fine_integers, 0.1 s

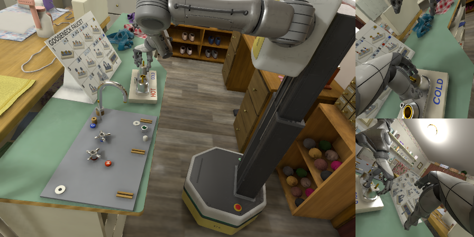R 698 -210 1031, 27 55 -79, 35 70 62, 104, tips 9 -10 133, 25 112 135, 6 113 135, -11 113 131. L 631 -33 921, 0 0 -100, -90 44 0, 49, tips 13 -16 134, 26 -81 135, 6 -81 136, -11 -47 61. Base. Camera 266 935 1479, 11 -75 -66, -96 -25 12
69841,-21002,103112,6500,27629,9540,10370,875,-1002,13306,2488,11229,13490,649,11272,13533,-1137,11316,13132,63128,-3281,92111,16610,-26648,-25,4884,1294,-1641,13439,2590,-8142,13530,617,-8147,13553,-1060,-4658,6061,0,0,0

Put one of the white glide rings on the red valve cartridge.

69833,-21012,103106,6501,27632,9532,10370,876,-993,13308,2491,11222,13493,654,11266,13535,-1140,11305,13136,63140,-3304,92093,16610,-26649,-29,4738,1309,-1835,13436,2585,-8100,13526,613,-8180,13550,-1059,-4333,6804,-7,6,0
